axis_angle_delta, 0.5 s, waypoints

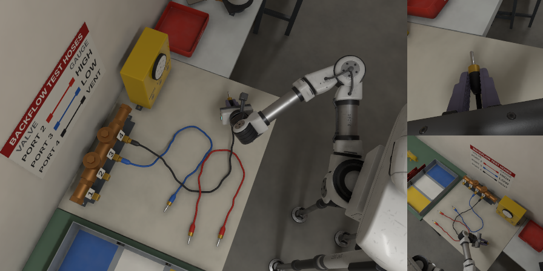R 689 -176 78, 47 -63 -62, -80 -60 0, 16. Camera 527 421 1279, 15 -33 -93, -89 -46 3

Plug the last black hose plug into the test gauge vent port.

position: 11.7 -2.2 1.5; rotation: 0.00 -0.02 1.00 35.0; gripper: 0.0
